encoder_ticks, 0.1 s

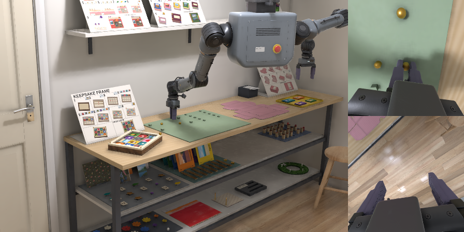R joints -36 106 15 102 -66 9 111, 389 -533 304, 0 0 -100, 0 -100 0, 94. L joints 32 -1 7 45 19 -76 77, 582 297 36, 0 0 -100, 98 19 0, 15. Torso joints 668. Base. Camera -2229 1108 908, 92 -27 -28, -28 -96 1
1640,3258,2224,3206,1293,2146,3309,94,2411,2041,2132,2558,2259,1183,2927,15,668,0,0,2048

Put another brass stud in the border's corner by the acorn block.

1640,3258,2224,3206,1293,2146,3310,94,2367,2055,2107,2694,2292,1085,2901,0,668,0,0,2048
